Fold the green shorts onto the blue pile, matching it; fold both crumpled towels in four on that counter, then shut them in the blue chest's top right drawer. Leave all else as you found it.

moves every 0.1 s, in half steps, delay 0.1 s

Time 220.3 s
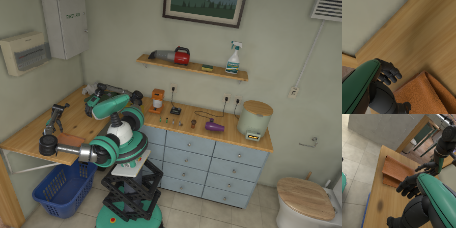C532 R378749627500600500446500416056t515512624i521582625m504582625r487583621l472585610e452737690 L320770589524597495594476478053t515487624i521419625m504420625r487418622l473417609e350727502

hold
hold
L500498500
L498502500500500500500
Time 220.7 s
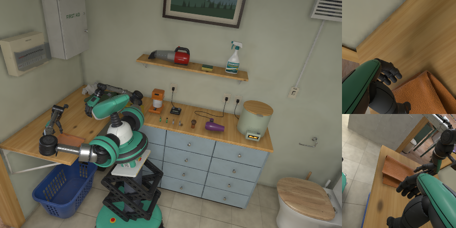C532 R378749627500600500446500416056t515512624i521582625m504582625r487583621l472585610e452737690 L320770589524597495595476479053t515487624i521419625m504420625r487418622l473417609e350727503

L496514501
L494526499t500501500m500499500l500499500
L494532499
L494530499
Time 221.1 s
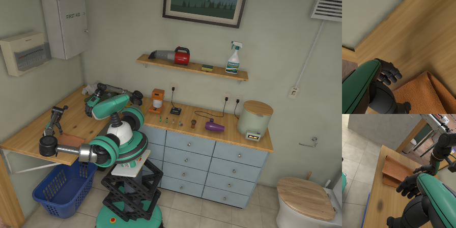C532 R378749627500600500446500416056t515512624i521582625m504582625r487583621l472585610e452737690 L318775589524597495595476479053t515487624i521419625m504419625r487418622l473416609e350729503

L496526499
L498522498
L498520500
L500518500
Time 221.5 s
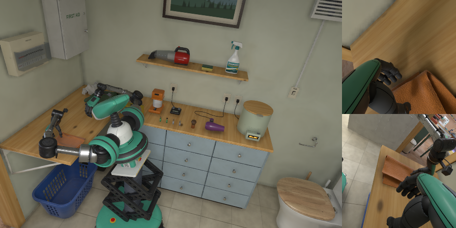C532 R378749627500600500446500416056t515512624i521582625m504582625r487583621l472585610e452737690 L318780589524597495595476479054t515487624i521419625m504419625r487418622l473416609e349732503

L500516500
L500514500
L500512500e500498500
L502510500
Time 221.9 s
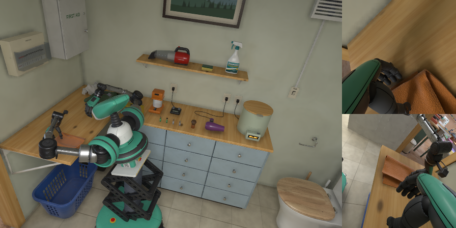C532 R378749627500600500446500416056t515512624i521582625m504582625r487583621l472585610e452737690 L318784589524597495595476479054t515487624i521419625m504419625r487418622l473416609e349733503

hold
Li500499500
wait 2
L500502500500500498500t500497500i500501500m500501500r500505500l500505500
L502504500t501491500i500505500m500502500r500506500l500506500
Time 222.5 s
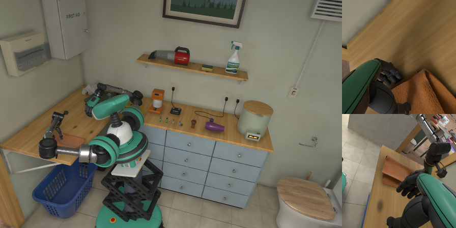C532 R378749627500600500446500416056t515512624i521582625m504582625r487583621l472585610e452737690 L318784589524597495595476479053t515487624i521419625m504419625r487420622l473418609e349733502

L502504500499500496500t501483498i500509499m500505499
L504504499t501482497i500510499m500505499r500503500l500503500
Lt501478495i499512498m500508499r500505500l500505500
L502502500500500498500t502481494i499512498m500509499r500506500l500506500
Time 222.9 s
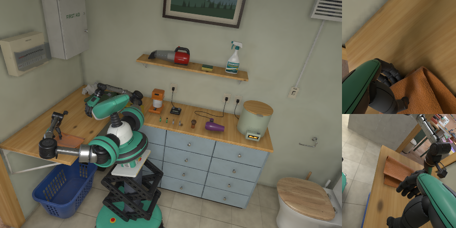C532 R378749627500600500446500416056t515512624i521582625m504582625r487583621l472585610e452737690 L318784589525597494594474479031t516472623i521428624m504424624r487425622l473423609e349733503

L502502498499500496500t501485495i500510498m500509499r500506500l500506500
L502502500t501489497i500509499m500507499r500506500l500506500
L502502500t501492498r500505500l500505500
L504502499t501491498i500508499m500505500r500505500l500504500
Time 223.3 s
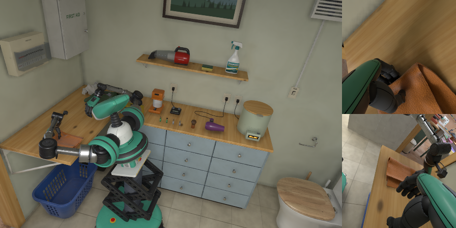C532 R378749627500600500446500416056t515512624i521582625m504582625r487583621l472585610e452737690 L319785589527596494594473479012t516462621i521436624m504433624r487433622l472432609e349733503

Li500508498r500505499l500504500
L506504499t501489496i500509497m500505499l500504500
Lt501487495i500510497m500506498r500504500
L506504499i499511497l500502500
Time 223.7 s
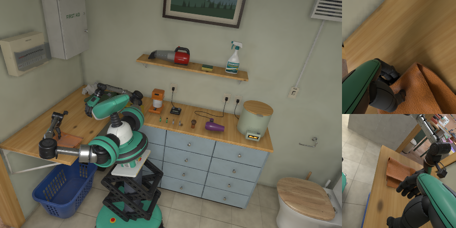C532 R378749627500600500446500416056t515512624i521582625m504582625r487583621l472585610e452737690 L319785589527596494594473479010t516461621i521437624m504435624r487437622l472436609e349733502

L506506499t501486495
Lm500505499l500501500
Lt501485495i500511497r500502499l500501500
Lt501485494i500512496m501506498l500502500
L504506499t501484494i500513496m501507498r501503499
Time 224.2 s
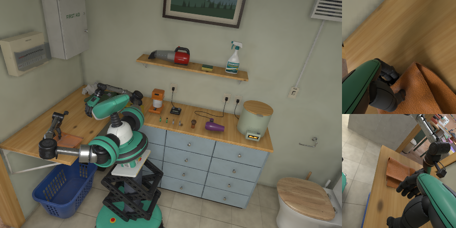C532 R379749627500600500446500416056t515512624i521582625m504582625r487583621l472585610e452737690 L320785589527596494594473479009t516460622i521437625m504437625r487439622l472439609e349733502

hold
Ll500501500
L504506499r500503500
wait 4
Ll500501500
hold
hold
L506498499t502480491i499516495m500508497
L508488498t502479491
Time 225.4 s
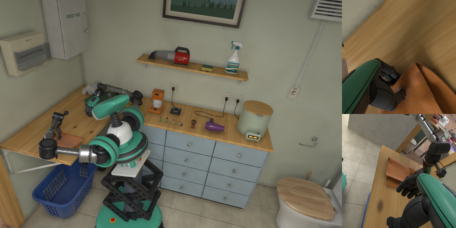C532 R379749627500600500446500416056t515512624i521582625m504582625r487583621l472585610e452737690 L320784588527596494594473479009t516460622i521437625m504437625r487440622l472441609e349733502

L510478498500500502500t502478490m500508497
L510472498501500504500i500517494m500508497r500503499l500501500
L510470498501500506500t502478490
L510468498501500506500m501508497
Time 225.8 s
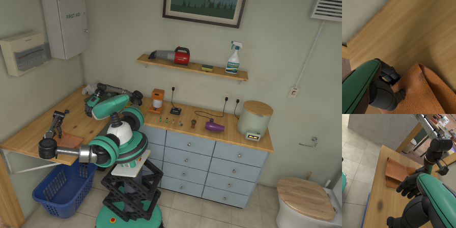C532 R378749627500600500446500416056t515512624i521582625m504582625r487583621l472585610e452737690 L322779588524597495595475479007t516460622i521438625m503438625r487442622l472441609e350731501

L511464495501500506500t502477490m501509497
L512466497501500506500r500502500l500501500
L508478498i499518494e503486497
Lt502477489r500503500l500501500e502488502
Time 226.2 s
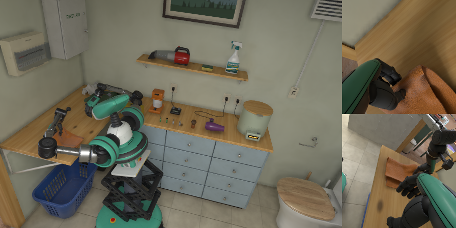C532 R378749627500600500446500416056t515512624i521582625m504582625r487583621l472585610e451737690 L324772587520598496595479478007t517460622i521438626m504438625r487443622l472442609e351728500

Lt502476489m500510496l500501500
Li500519493
Ll500501500
Lm501510496r500502499
Lt502475488
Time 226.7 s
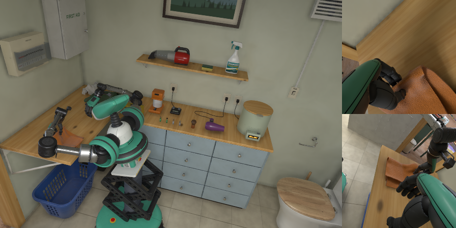C532 R378749627500600500446500416056t515512624i521582625m504582625r487583621l472585610e451737690 L324773587521598496595479479007t517460623i521438626m504439626r487444622l472444609e351727500

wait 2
L514480497501500504500
L525460494502500510500i499519493l500501500
L529452493501500512500
L531454493500500510500
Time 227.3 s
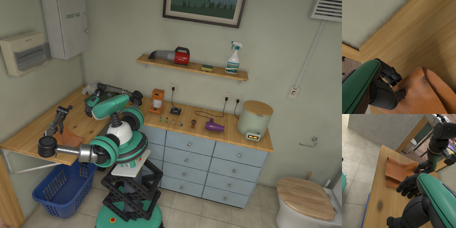C532 R378749627500600500446500416056t515512624i521582625m504582625r487583621l472585610e451737690 L328766587515599497596485478006t516460623i520438626m504439626r487444622l472444609e352724498

L531454491502500510500r501502500
L531454491502500510500
L533452492502500510500
L537452493503500512500r500502499
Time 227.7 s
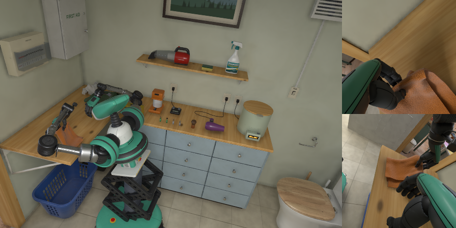C532 R378749627500600500446500416056t515512624i521582625m504582625r487583621l472585610e451737690 L335756585507600499597493478006t516460623i520438626m504439626r488445623l472445609e354720496

L539452491503500512500e513472493
L537452492502500510500e515468493
L533454492503500512500m501511495
L531458493501500512500
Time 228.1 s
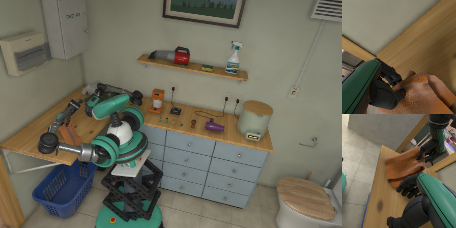C532 R378749627500600500446500416056t515512624i521582625m504582625r487583621l472585610e452737690 L341747584499600501598501478006t516459622i520438626m504439626r487445622l472445609e357714494

L527462494500500510500i500520492
L521464495502500508500
L519466496501500506500
L518468496501500506500
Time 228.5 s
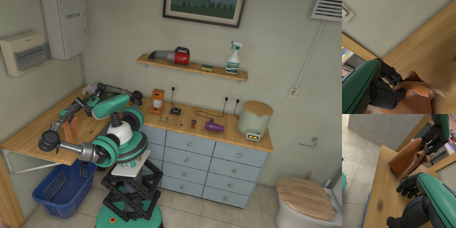C532 R378749627500600500446500416056t515512624i521582625m504582625r487583621l472585610e452737690 L347737582491600502597509478006t517459622i521438626m504439626r487445622l472445609e359710494

L516472496502500508500
L512476497501500506500
L506484499501500504500
hold
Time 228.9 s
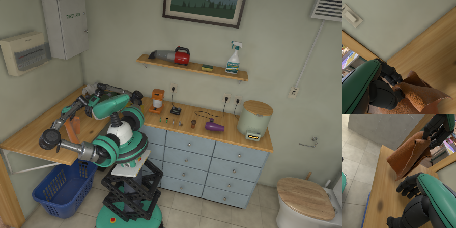C532 R378749627500600500446500416056t515512624i521582625m504582625r487583621l472585610e452737690 L349733582487599503597513478006t517459622i521438626m504439626r487445622l472445609e360708494

hold
hold
hold
hold
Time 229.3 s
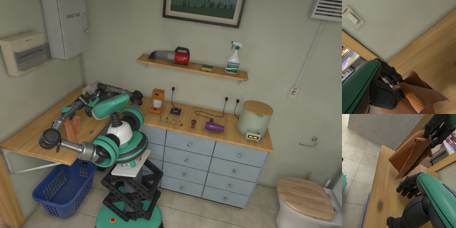C532 R378749627500600500446500416056t515512624i521582625m504582625r487583621l472585610e452737690 L349732582487599503597514478006t517459622i521438626m504439626r487445622l472445609e360708494

L500500500
hold
hold
hold
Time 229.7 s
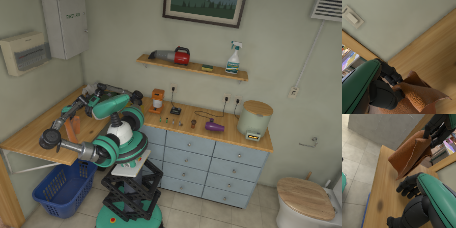C532 R378749627500600500446500416056t515512624i521582625m504582625r487583621l472585610e452737690 L349733582487599503597514478006t517459622i521438626m504439626r487445622l472445609e360708494

hold
hold
hold
hold
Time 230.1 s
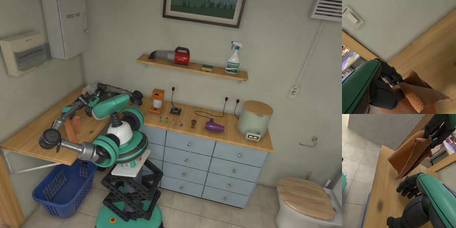C532 R378749627500600500446500416056t515512624i521582625m504582625r487583621l472585610e452737690 L349733582487599503597514478006t517459622i521438626m504439626r487445622l472445609e360708494

hold
hold
hold
hold
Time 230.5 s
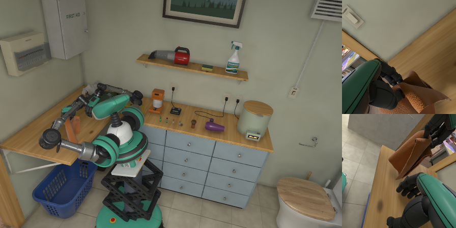C532 R378749627500600500446500416056t515512624i521582625m504582625r487583621l472585610e452737690 L349733582487599503597514478006t517459622i521438626m504439626r487445622l472445609e360708494

hold
hold
hold
hold
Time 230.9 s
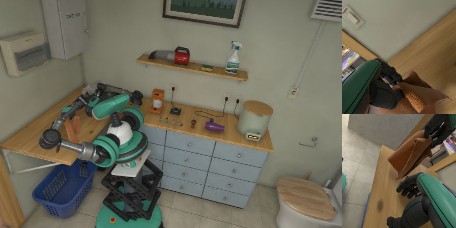C532 R378749627500600500446500416056t515512624i521582625m504582625r487583621l472585610e452737690 L349733582487599503597514478006t517459622i521438626m504439626r487445622l472445609e360708494

hold
hold
hold
hold
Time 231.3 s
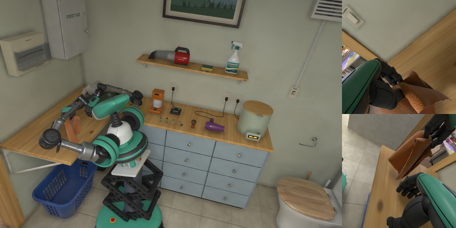C532 R378749627500600500446500416056t515512624i521582625m504582625r487583621l472585610e452737690 L349733582487599503597514478006t517459622i521438626m504439626r487445622l472445609e360708494

hold
hold
hold
hold
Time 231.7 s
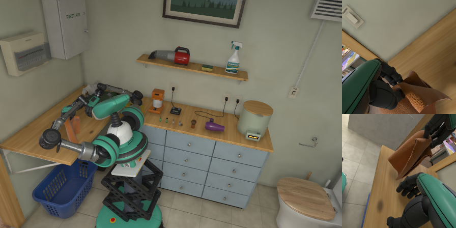C532 R378749627500600500446500416056t515512624i521582625m504582625r487583621l472585610e452737690 L349733582487599503597514478006t517459622i521438626m504439626r487445622l472445609e360708494

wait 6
B501500499
B505498494
B512494485
B520491476
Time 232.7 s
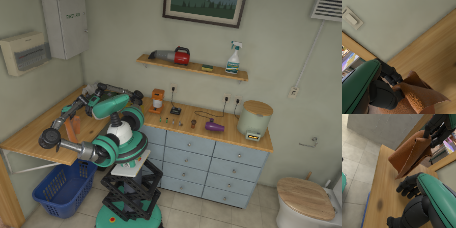C532 R378748632500600501444500417056t515512624i521582625m504582625r487583621l472585610e453737692 L348732587486599504596514475006t517459622i521438626m504439626r487445622l472445609e356708498

B526488469
L495502505 B530486464
B533484460
B534484459
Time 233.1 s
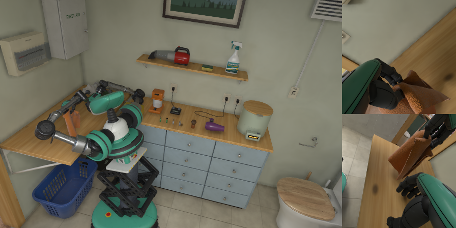C532 R376749651500600500435500424056t515512624i521582625m504582625r487583621l472585610e457737702 L340733611487599505592514465005t518459622i521438626m504439626r487446622l472445609e340708519

B533485461
B530486464
R502498498 B525488469
B519491477
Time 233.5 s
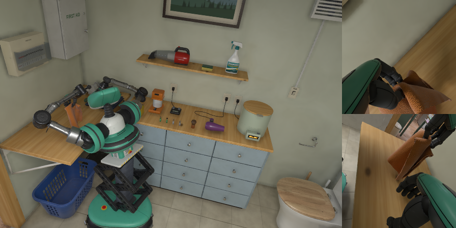C532 R375749668500600500428500431056t515512624i521582625m504582625r487583621l472585610e462737711 L336733630488599506589513456005t518459622i521438626m504440626r487446622l472445609e326708542

B511495486
hold
hold
hold
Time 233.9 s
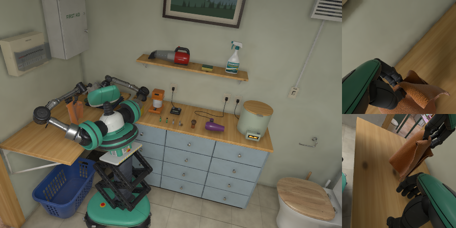C532 R376749671500600500426500432056t515511624i521582625m504582625r487583621l472585610e464737713 L336733635488599506588514454005t518459622i521438626m504440626r487446622l472445609e324708547

hold
hold
hold
hold
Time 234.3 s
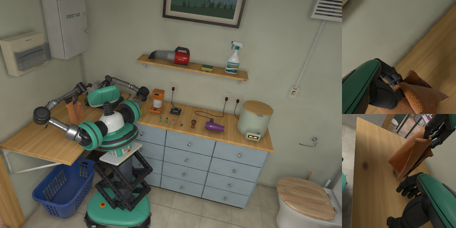C532 R376749671500600500426500432056t515511624i521582625m504582625r487583621l472585610e463737713 L336733635488599506588514454005t518459622i521438626m504440626r487446622l472445609e324708547

hold
hold
hold
hold
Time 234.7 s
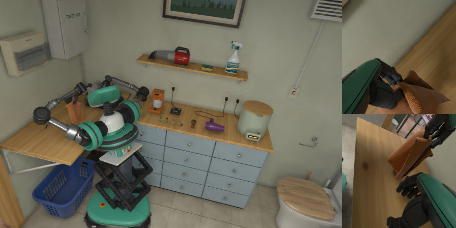C532 R376749671500600500426500432056t515511624i521582625m504582625r487583621l472585610e463737713 L336733635488599507588514454005t518459622i521438626m504440626r487446622l472445609e324708547

hold
hold
hold
hold
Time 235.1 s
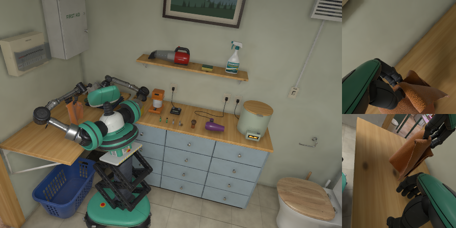C532 R376749671500600500426500432056t515511624i521582625m504582625r487583621l472585610e463737713 L336733635488599507588514454005t518459622i521438626m504440626r487446622l472445609e324708547

hold
hold
hold
hold
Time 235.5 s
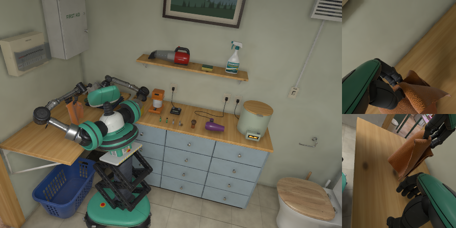C532 R376749671500600500426500432056t515511624i521582625m504582625r487583621l472585610e463737713 L336733635488599507588514454005t518459622i521438626m504440626r487446622l472445609e324708547

hold
hold
hold
hold
